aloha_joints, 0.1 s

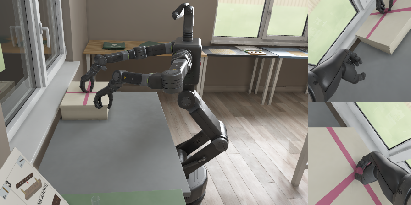R joints 80 -5 -82 38 75 -49 0, 640 95 122, -1 -1 -100, 74 67 -1, 18, tips 15 31 124, 21 63 125, 4 66 125, -12 60 121, -28 62 109. L joints 67 89 -74 116 69 -47 27, 424 401 167, 0 -1 -100, -99 14 0, 31, tips 15 -24 124, 21 -70 126, 4 -70 126, -13 -70 121, -27 -72 109. Torso joints 296. Base. Camera -11 1705 812, 11 -91 -41, -99 -14 5
[1.162, 1.549, -1.291, 2.028, 1.213, -0.826, 0.471, 0.33, 0.015, -0.024, 0.124, 0.021, -0.070, 0.126, 0.004, -0.070, 0.126, -0.013, -0.070, 0.121, -0.027, -0.072, 0.109, 1.389, -0.081, -1.433, 0.667, 1.317, -0.858, 0.003, 0.19, 0.015, 0.031, 0.124, 0.021, 0.063, 0.125, 0.004, 0.066, 0.125, -0.012, 0.060, 0.121, -0.028, 0.062, 0.109, 0.296, 0.000, 0.000, 0.000]

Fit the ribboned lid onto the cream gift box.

[1.162, 1.549, -1.291, 2.028, 1.213, -0.826, 0.470, 0.33, 0.015, -0.024, 0.124, 0.021, -0.070, 0.126, 0.004, -0.070, 0.126, -0.013, -0.070, 0.121, -0.027, -0.072, 0.109, 1.386, -0.083, -1.437, 0.661, 1.320, -0.851, 0.000, 0.04, 0.016, 0.050, 0.118, 0.020, 0.053, 0.122, 0.004, 0.057, 0.122, -0.012, 0.060, 0.121, -0.028, 0.062, 0.109, 0.296, 0.000, 0.000, 0.000]
